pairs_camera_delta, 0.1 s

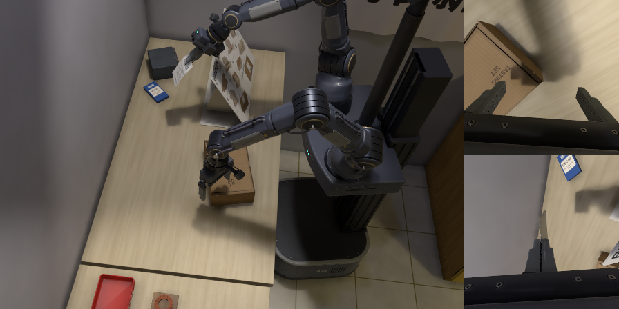R -148 -334 1646, -68 52 51, 70 27 66, 0. L -58 107 1575, -8 61 79, -66 55 -50, 110. Base. Camera 1485, 6 -58 -81

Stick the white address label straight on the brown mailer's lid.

R: position x=+18 y=+51 z=-18 rotation rx=-0.6 ry=-2.1 rz=+2.6 grip=+1 | L: position x=-4 y=-2 z=+7 rotation rx=+0.0 ry=+0.0 rz=+0.0
